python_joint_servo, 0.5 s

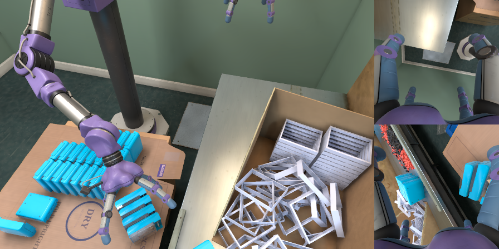R joints 7 53 66 42 -46 -90, 620 -825 846, 58 -45 -68, 9 87 -49, 195, tips 0 -136 159, 138 0 162, 0 138 162, -138 0 162. L joints 85 -23 26 56 -146 144, 736 -37 1171, 0 0 -100, -46 -89 0, 195, tips 0 110 179, 110 0 179, 0 -110 179, -110 0 179. Camera 871 -1023 1615, -24 60 -77, 93 36 -1
right.servo_j([0.128, 0.918, 1.159, 0.741, -0.798, -1.567])
right.gripper.move(0.195)
right.move_thumb(0.000, -0.136, 0.159)
right.move_index(0.138, 0.000, 0.162)
right.move_middle(0.000, 0.138, 0.162)
right.move_ring(-0.138, 0.000, 0.162)
left.servo_j([1.489, -0.408, 0.453, 0.982, -2.542, 2.509])
left.gripper.move(0.195)
left.move_thumb(0.000, 0.110, 0.179)
left.move_index(0.110, 0.000, 0.179)
left.move_middle(0.000, -0.110, 0.179)
left.move_ring(-0.110, 0.000, 0.179)

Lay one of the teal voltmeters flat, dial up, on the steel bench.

right.servo_j([0.143, 0.905, 1.145, 0.788, -0.856, -1.641])
left.servo_j([1.488, -0.408, 0.455, 0.983, -2.544, 2.510])
